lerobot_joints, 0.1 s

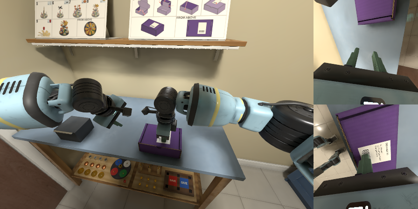R joints 124 16 -91 89 89 -88 -6, 537 -33 75, 4 0 -100, 98 -20 3, 0. L joints 136 43 -98 111 74 -68 -48, 585 150 149, 49 -16 -86, -72 47 -50, 40. Torso joints 309. Base. Camera 233 0 468, 83 0 -56, 0 -100 0
{"right_j1.pos": 124.3, "right_j2.pos": 16.3, "right_j3.pos": -91.1, "right_j4.pos": 88.7, "right_j5.pos": 89.0, "right_j6.pos": -88.5, "right_j7.pos": -6.0, "right_grip.pos": 0, "left_j1.pos": 136.0, "left_j2.pos": 42.8, "left_j3.pos": -97.8, "left_j4.pos": 111.5, "left_j5.pos": 73.6, "left_j6.pos": -68.2, "left_j7.pos": -47.8, "left_grip.pos": 36, "t1.pos": 308.6, "forward.pos": 0.0, "left.pos": 0.0, "turn_left.pos": 0.0}

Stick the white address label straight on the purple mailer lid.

{"right_j1.pos": 126.1, "right_j2.pos": 17.2, "right_j3.pos": -89.4, "right_j4.pos": 89.1, "right_j5.pos": 90.9, "right_j6.pos": -90.9, "right_j7.pos": -6.5, "right_grip.pos": 0, "left_j1.pos": 136.1, "left_j2.pos": 42.8, "left_j3.pos": -97.8, "left_j4.pos": 111.6, "left_j5.pos": 73.5, "left_j6.pos": -68.3, "left_j7.pos": -47.6, "left_grip.pos": 36, "t1.pos": 308.6, "forward.pos": 0.0, "left.pos": 0.0, "turn_left.pos": 0.0}
